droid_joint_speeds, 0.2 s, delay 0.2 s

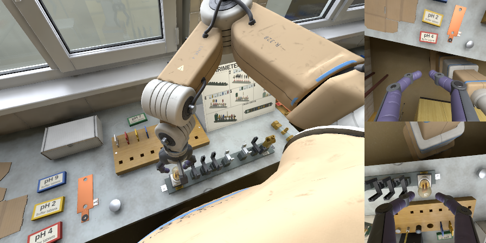R joints 98 12 -112 130 -70 -9 137, 257 -145 148, 4 0 -100, 38 93 2, 43, tips 0 -31 146, 0 29 147. L joints 115 58 -106 137 -84 14 -102, 274 330 248, -2 0 -100, 0 -100 0, 14, tips 0 16 146, 0 -15 147. Torso joints 585. Base. Head -35 51. Camera 79 -42 648, 51 -36 -78, -58 -82 0

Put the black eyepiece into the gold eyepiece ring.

[0.00, 0.18, -0.29, -0.23, -0.11, -0.55, -0.49, 0.66, 0.000, 0.000, 0.000, 0.000, 0.000, 0.000, 0.01, -0.01, 0.01, -0.01, 0.00, 0.01, 0.00, 0.88, 0.000, 0.000, 0.000, 0.000, 0.000, 0.000, -0.003, 0.000, 0.000, 0.00, 0.00, 0.00]
